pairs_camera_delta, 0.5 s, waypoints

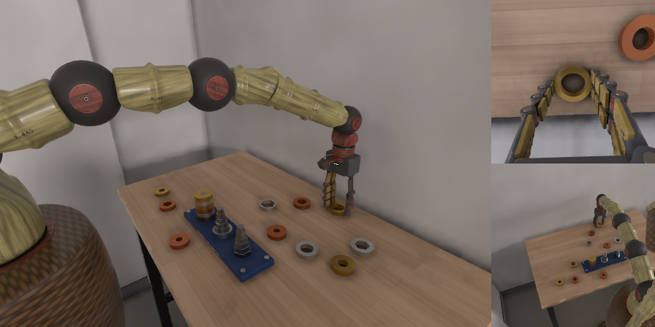R 297 131 912, 5 91 41, -56 -31 77, 57. Base. Camera 533, -6 -91 -41

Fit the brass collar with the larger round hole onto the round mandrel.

position x=-167 y=-40 z=-71 grip=-17
